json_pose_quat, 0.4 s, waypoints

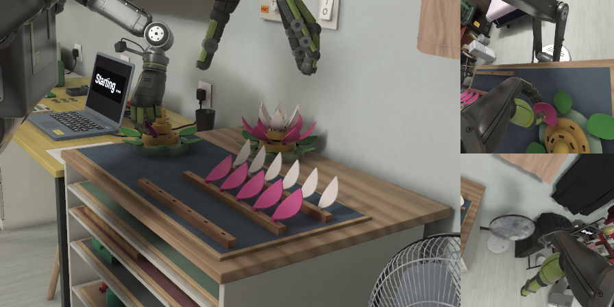R 421 -379 387, 0 -1 -100, 100 0 0, 96, tips 15 -12 123, 21 106 124, 4 106 125, -13 107 122, -28 104 102. L 254 429 97, 10 27 -96, 34 89 29, 21, tips 15 -29 125, 24 -65 125, 6 -65 125, -10 -40 62, -22 -39 58. Base. Camera 334 -1086 493, 9 95 -29, 100 -8 4
{"right": {"position": [0.421, -0.379, 0.387], "rotation": [0.003, 0.707, 0.707, -0.002], "gripper": 0.096, "thumb": [0.015, -0.012, 0.123], "index": [0.021, 0.106, 0.124], "middle": [0.004, 0.106, 0.125], "ring": [-0.013, 0.107, 0.122], "little": [-0.028, 0.104, 0.102]}, "left": {"position": [0.254, 0.429, 0.097], "rotation": [0.024, 0.180, 0.973, 0.145], "gripper": 0.021, "thumb": [0.015, -0.029, 0.125], "index": [0.024, -0.065, 0.125], "middle": [0.006, -0.065, 0.125], "ring": [-0.010, -0.040, 0.062], "little": [-0.022, -0.039, 0.058]}, "base": [0.000, 0.000, 0.000]}

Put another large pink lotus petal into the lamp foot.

{"left": {"position": [0.262, 0.406, 0.118], "rotation": [0.026, 0.115, 0.957, 0.265], "index": [0.023, -0.065, 0.125], "ring": [-0.010, -0.040, 0.066], "little": [-0.021, -0.039, 0.060]}}
